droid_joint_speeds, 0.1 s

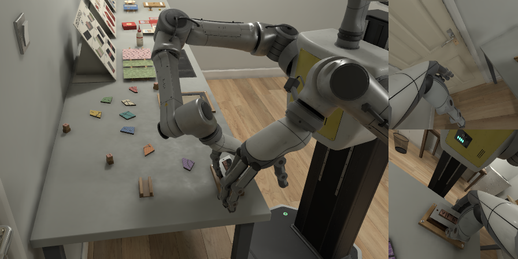R joints 97 34 -104 95 -40 67 72, 420 17 42, 0 -1 -100, -97 25 0, 28, tips 15 26 134, 25 71 135, 7 70 135, -11 44 70. L joints 60 78 -22 112 -103 95 -137, 551 308 264, 0 0 -100, -100 0 0, 104, tips 9 10 133, 25 -112 135, 6 -113 135, -11 -113 131. Torso joints 598. Base. Camera 875 701 705, -37 -75 -54, -91 42 4

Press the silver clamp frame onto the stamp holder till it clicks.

[0.00, 0.00, 0.00, 0.01, 0.00, -0.01, 0.00, 0.65, 0.000, -0.020, 0.000, 0.000, 0.014, -0.001, 0.000, 0.013, -0.001, 0.000, 0.000, 0.000, 0.00, 0.00, 0.00, 0.01, 0.00, 0.00, 0.01, 0.00, 0.000, 0.000, 0.000, 0.000, 0.000, 0.000, 0.000, 0.000, 0.000, 0.000, 0.000, 0.000, 0.001, 0.000, 0.000, 0.00]
